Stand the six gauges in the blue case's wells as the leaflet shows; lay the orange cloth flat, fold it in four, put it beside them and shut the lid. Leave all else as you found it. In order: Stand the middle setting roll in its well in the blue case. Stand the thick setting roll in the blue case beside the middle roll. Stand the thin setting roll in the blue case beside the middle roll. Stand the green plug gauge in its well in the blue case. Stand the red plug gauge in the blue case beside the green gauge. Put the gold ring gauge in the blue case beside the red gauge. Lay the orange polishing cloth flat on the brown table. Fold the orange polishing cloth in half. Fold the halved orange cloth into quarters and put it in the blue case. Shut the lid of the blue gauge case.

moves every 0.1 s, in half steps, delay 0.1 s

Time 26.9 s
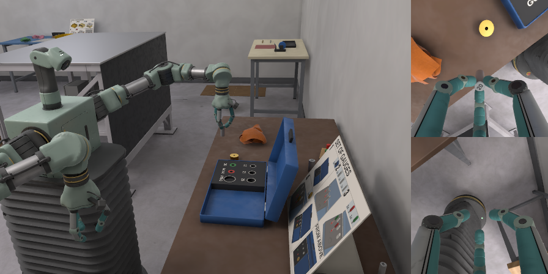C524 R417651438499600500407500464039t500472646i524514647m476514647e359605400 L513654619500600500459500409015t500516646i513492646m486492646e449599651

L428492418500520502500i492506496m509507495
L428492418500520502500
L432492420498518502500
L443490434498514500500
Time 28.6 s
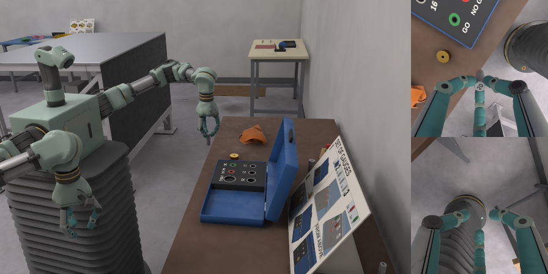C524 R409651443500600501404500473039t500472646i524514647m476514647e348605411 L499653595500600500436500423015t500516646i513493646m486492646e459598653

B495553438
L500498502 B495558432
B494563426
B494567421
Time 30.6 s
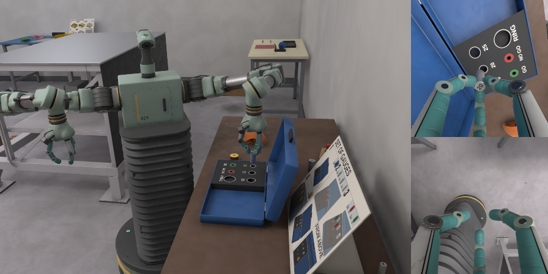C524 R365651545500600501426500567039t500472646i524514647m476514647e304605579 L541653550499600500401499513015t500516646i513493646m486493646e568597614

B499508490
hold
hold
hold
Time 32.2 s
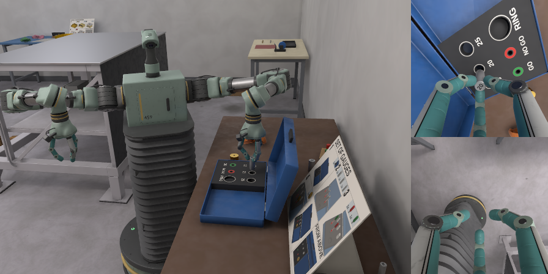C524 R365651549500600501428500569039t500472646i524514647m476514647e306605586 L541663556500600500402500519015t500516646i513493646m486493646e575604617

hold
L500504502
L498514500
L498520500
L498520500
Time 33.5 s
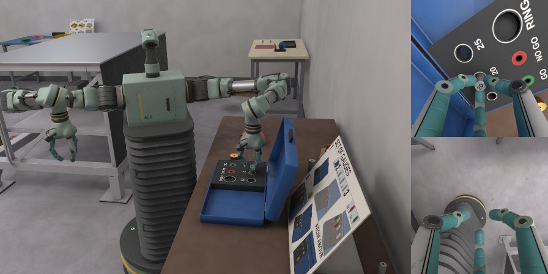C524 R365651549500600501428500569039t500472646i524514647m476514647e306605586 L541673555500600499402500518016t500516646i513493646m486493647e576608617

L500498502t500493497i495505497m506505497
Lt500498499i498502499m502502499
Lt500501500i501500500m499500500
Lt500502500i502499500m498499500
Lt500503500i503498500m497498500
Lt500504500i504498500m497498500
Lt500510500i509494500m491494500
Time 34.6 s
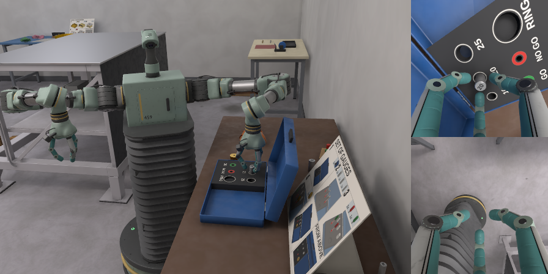C524 R365651549500600501428500569039t500472646i524514647m476514647e306605586 L541673555500600499402500518040t500528646i524487646m475486647e576608617

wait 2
R500496502 L500494502
R500488502e502490496 L500488502e498490496
R500478502e502478496 L500476502e498478496
R500464502e502464496 L500464502e498466496
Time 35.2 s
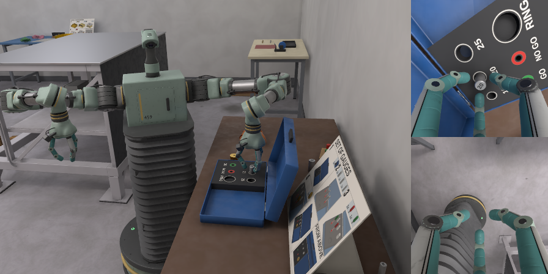C524 R365650549500600501428500569039t500472646i524514647m476514647e306605586 L541672555500600499402500518040t500528646i524487646m475486647e576608617

R500454502e502454496 L500454502e498456496
R500442502e502448496 L500444504e498448496
R500434502e502442496 L500434504e498442498
R500434502e502442496 L500434502e498442498
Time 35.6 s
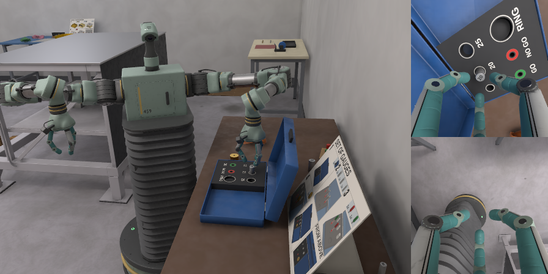C524 R365641549500600501428500569039t500472646i524514647m476514647e306596585 L541662556500600499402500518040t500528646i524487646m475486647e576598617

R500440502e502444496 L500440502e498446496
R500444502e502446496 L500446502e498448496
R500446502e502446496 L500448502e498448496
R500446502e502446496 L500446502e498448496
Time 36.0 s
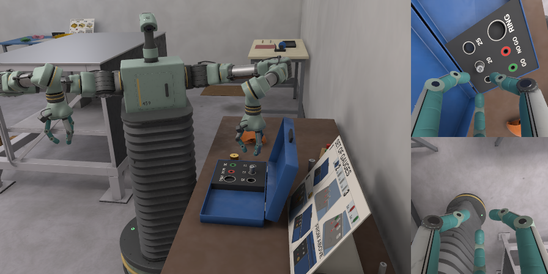C524 R365632549500600501428500569039t500472646i524514647m476514647e306588585 L541653556500600499402500518040t500528646i524487646m475486647e576591617

R500444502e502446496 L500444502e498446496
R500444502e502444496 L500442502e498446496
R500444502e502444496 L500444502e498446496
R500444504e502444496 L500444502e498446496
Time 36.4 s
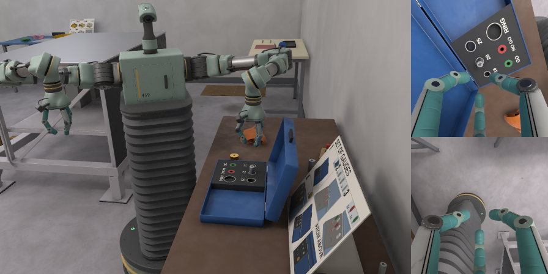C524 R365621549500600501428500569039t500472646i524514647m476514647e306576585 L541642556500600499402500518040t500528646i524487646m475486647e576579617

R500440504e502442496 L500442502e498444496
R500442502e502442496 L500442502e498444496
R500442502e502442496 L500442502e498444496
R500442502e502442496 L500440502e498444496
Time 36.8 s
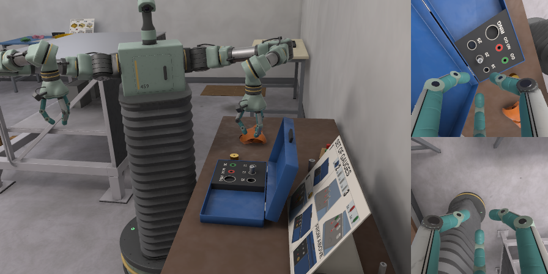C524 R365611549500600501428500569039t500472646i524514647m476514647e306566585 L541633555500600499402500518040t500528646i524487646m475486647e576569617

R500440502e502442496 L500440502e498444496
R500440502e502442496 L500440502e498444496
R500444502e502444496 L500444502e498444496
R502450504e502448496 L500452502e498448496
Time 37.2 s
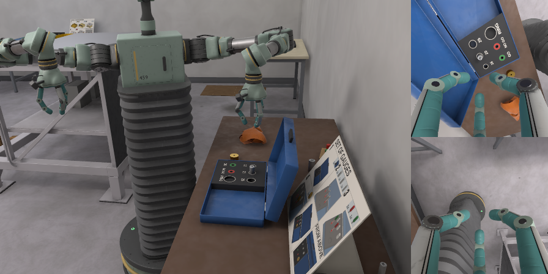C524 R365602549500600501428500569039t500472646i524514647m476514647e306559585 L541624555500600499402500518040t500528646i524487646m475486647e576562617

R500462504e500454496 L500462504e498456496
R500474504e500468496 L500474504e498468498
R500486502 Le498482496
L502494502
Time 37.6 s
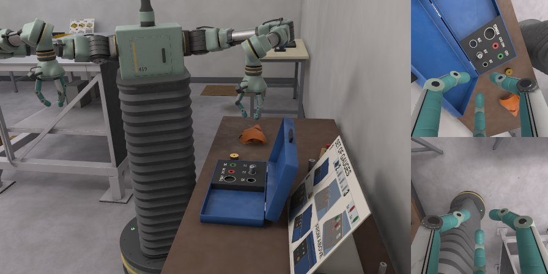C524 R365596549500600501428500569039t500472646i524514647m476514647e306551586 L540618556500600499402500518040t500528646i524487646m475486647e576554617

hold
hold
hold
hold
L507494507500492500500t500501501i502499501
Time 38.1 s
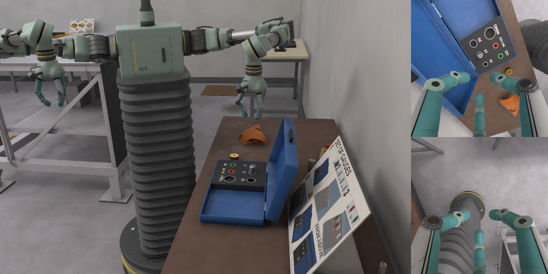C524 R365596549500600501428500569039t500472646i524514647m476514647e306551586 L541618555500600499402500518040t500528646i524487646m475486647e576553617

L517494510500484500500
L533490516500472500500t500501500
L544488519500464500500
L552488522500456500500
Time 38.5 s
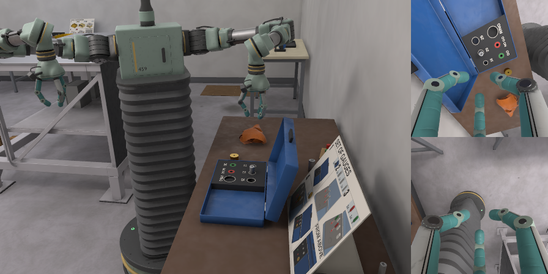C524 R365596549500600501428500569039t500472646i524514647m476514647e306550586 L544617557500600500400500508042t500529647i526486647m475486647e577553619

L554488524500454500500
L556486524500452500500
L556486524500452500500
L556486522500452500500
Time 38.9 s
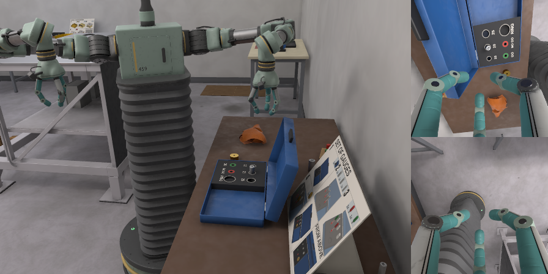C524 R365596549500600501428500569039t500472646i524514647m476514647e306550586 L554615561500600499402500480042t500529646i526486647m475486647e579554626

L556488524500452500500
L554486524500452500500
L554488524500452500500
L554488520500452500500
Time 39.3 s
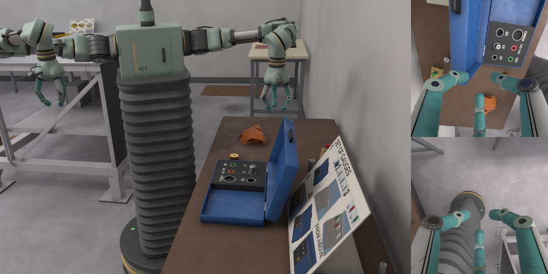C524 R365596549500600501428500569039t500472646i524514647m476514647e306550585 L563613564500600499412499452042t500529646i526486647m475486647e581555632

L554490520500452500500
L554492518500452500500
L555494516500454500500
L555496514500454498500
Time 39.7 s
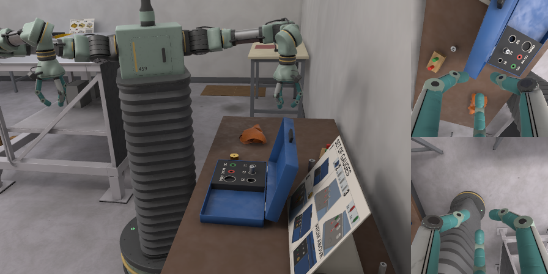C524 R365596549500600501428500569039t500472646i524514647m476514647e306550585 L573612567499600499430499429042t500529646i526486647m475486647e582556637

L555498514500452498500
L555498512500452498500
L553500512500452500500
L553502510500452500500
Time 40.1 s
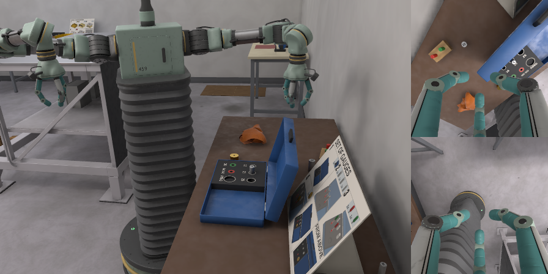C524 R365596549500600501428500569039t500472646i524514647m476514647e306550585 L584612569500600499456499410042t500529646i526486647m475486647e582558640

L553502510500452500500
L555502508500452500500
L553504508500454500500
L551506507500454498500
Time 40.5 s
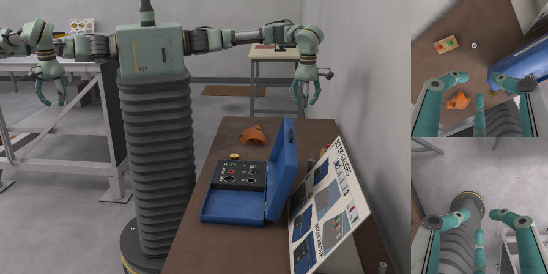C524 R365596549500600501428500569039t500472646i524514647m476514647e306550585 L593613570499600500480500402042t500529646i526486647m475486647e582558641

L548508507500452498500
L544512507500452498500
L540516506500452500500
L536520504500452500500
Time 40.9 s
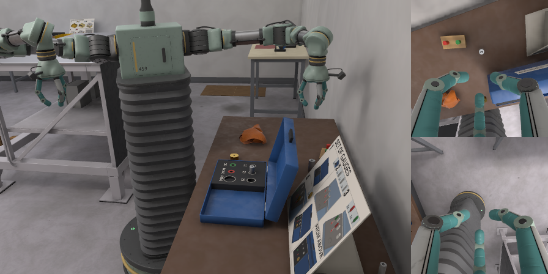C524 R365596549500600501428500569039t500472646i524514647m476514647e306550585 L601616571500600500509500400042t500529646i526486647m475486647e582559640

L530526503500452500500
L524530503500452498500
L520536502500454498500
L514542501500454500500
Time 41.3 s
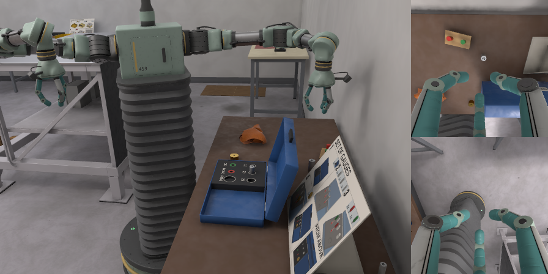C524 R365596549500600501428500569039t500472646i524514647m476514647e306550585 L607621572500600500537500407042t500529646i526486647m475486647e582561638

L508546501498452500500
L502552500498452500500
L498556500498452500500
L494562499500452500500
